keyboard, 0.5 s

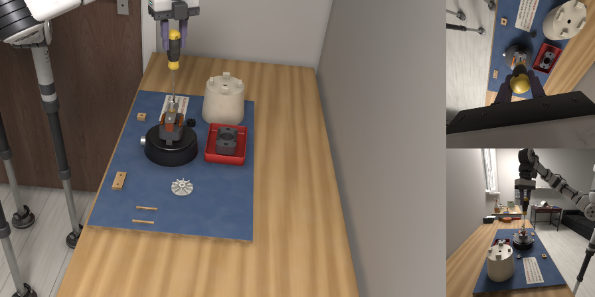R -81 511 1063, 1 100 0, 89 -1 45, 32. Base. Camera 827, 5 61 79, 100 -8 0

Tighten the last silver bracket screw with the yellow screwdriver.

> r9 s1 q44 j1 x10
